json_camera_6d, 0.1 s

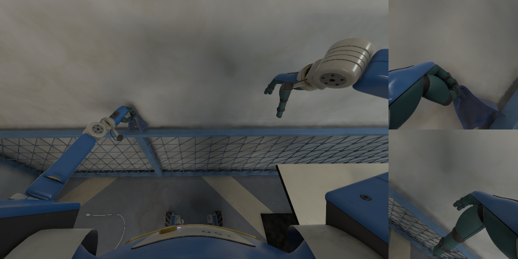R 280 -97 509, 0 60 80, -1 -80 60, 96, tips 15 -12 123, 21 106 124, 4 106 125. L -340 -71 792, 18 7 98, -26 97 -2, 0, tips 17 -43 122, 23 -57 126, 5 -53 124. Base. Camera 1472, 0 -60 -80
{"right": {"position": [0.280, -0.097, 0.509], "rotation": [-1.000, 0.010, -0.008, -0.013, -0.801, 0.599], "gripper": 0.096, "thumb": [0.015, -0.012, 0.123], "index": [0.021, 0.106, 0.124], "middle": [0.004, 0.106, 0.125]}, "left": {"position": [-0.340, -0.071, 0.792], "rotation": [0.949, 0.248, -0.194, -0.257, 0.966, -0.020], "gripper": 0.000, "thumb": [0.017, -0.043, 0.122], "index": [0.023, -0.057, 0.126], "middle": [0.005, -0.053, 0.124]}, "base": [0.000, 0.000, 0.000]}

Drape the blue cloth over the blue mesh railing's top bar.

{"right": {"position": [0.280, -0.097, 0.509], "rotation": [-1.000, 0.010, -0.009, -0.013, -0.801, 0.598], "gripper": 0.096, "thumb": [0.015, -0.012, 0.123], "index": [0.021, 0.106, 0.124], "middle": [0.004, 0.106, 0.125]}, "left": {"position": [-0.340, -0.054, 0.815], "rotation": [0.949, 0.249, -0.192, -0.257, 0.966, -0.020], "gripper": 0.000, "thumb": [0.020, -0.073, 0.105], "index": [0.019, -0.030, 0.113], "middle": [0.004, -0.043, 0.119]}, "base": [0.000, 0.000, 0.000]}
